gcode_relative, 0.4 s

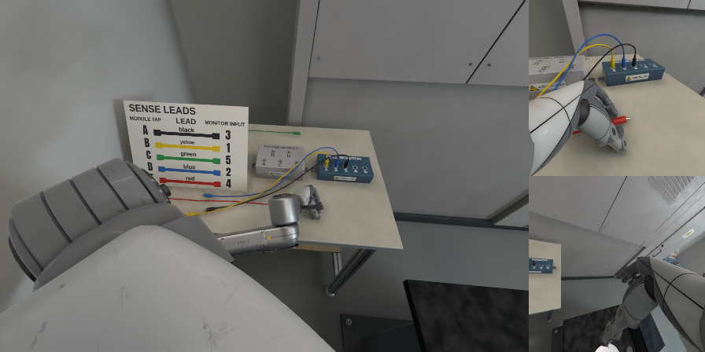R 544 -144 558, 0 0 -100, 100 0 0, 104, tips 9 -10 133, 25 112 135, 7 113 135, -11 113 131. L 544 232 4, 38 -43 -82, -75 -67 0, 13, tips 16 -30 122, 18 -72 123, 7 -47 80, -11 -44 71. Base. Head 46 51. Camera 108 54 707, 44 46 -77, 72 -70 0

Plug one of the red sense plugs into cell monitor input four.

T2 G91 G1 X0.0 Y0.0 Z0.0 A0.0 B0.0 C0.0 S1.5
T2 M100 (thumb) 1.4 -7.0 -0.3
T2 M100 (index) 1.1 7.3 -0.4
